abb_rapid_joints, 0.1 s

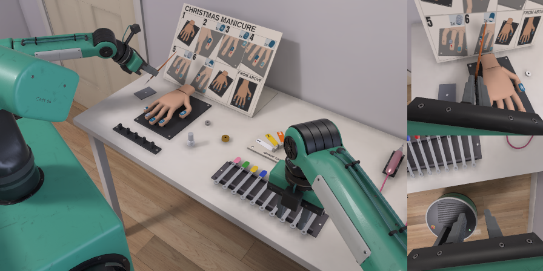R joints 103 52 -87 122 103 -96 54, 468 -214 184, 1 0 -100, 28 -96 0, 36. L joints 73 92 -74 113 76 -44 19, 581 515 128, 71 -10 -70, -14 -99 0, 4. Torso joints 474. Base. Camera 63 -448 793, 45 59 -67, 79 -61 0
T_ROB_R: MoveAbsJ [103.3,52.4,-87.5,121.8,103.5,-96.5,54.2], vmax, fine, tool0;
T_ROB_R: g_MoveTo 35.7;
T_ROB_L: MoveAbsJ [72.7,91.6,-74.4,112.8,76.3,-44.1,18.8], vmax, fine, tool0;
T_ROB_L: g_MoveTo 4.0;
Set_torso [474.0];
Set_base [0.0,0.0,0.0];

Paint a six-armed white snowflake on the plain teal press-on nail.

T_ROB_R: MoveAbsJ [103.3,52.4,-87.5,121.7,103.5,-96.5,54.1], vmax, fine, tool0;
T_ROB_L: MoveAbsJ [72.0,90.4,-73.5,125.3,55.7,-53.9,49.2], vmax, fine, tool0;
T_ROB_L: g_MoveTo 3.9;
Set_base [-0.1,0.0,0.0];
